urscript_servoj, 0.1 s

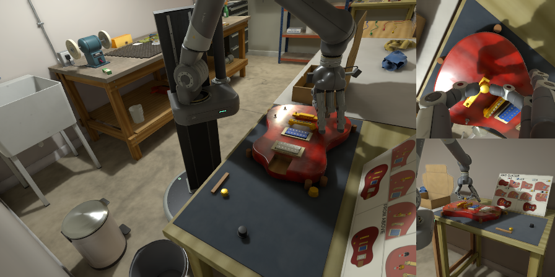R joints -56 19 -6 106 -15 64 48, 377 397 941, 0 0 -100, 96 -28 0, 16, tips 0 -23 158, 30 99 175, 0 17 159, -30 107 171. Torso joints 673. Base. Camera 995 -121 1386, -81 13 -58, 24 96 -11
servoj([-0.9840, 0.3350, -0.1028, 1.8507, -0.2651, 1.1227, 0.8461])
rq_move(228)
set_thumb([0.000, -0.023, 0.158])
set_index([0.030, 0.099, 0.175])
set_middle([0.000, 0.017, 0.159])
set_ring([-0.030, 0.107, 0.171])
set_torso([0.673])
set_base([0.000, 0.000, 0.0000])

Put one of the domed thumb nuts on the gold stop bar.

servoj([-0.9825, 0.3355, -0.1027, 1.8592, -0.2615, 1.1116, 0.8482])
rq_move(252)
set_thumb([0.000, -0.019, 0.156])
set_middle([0.000, 0.011, 0.157])
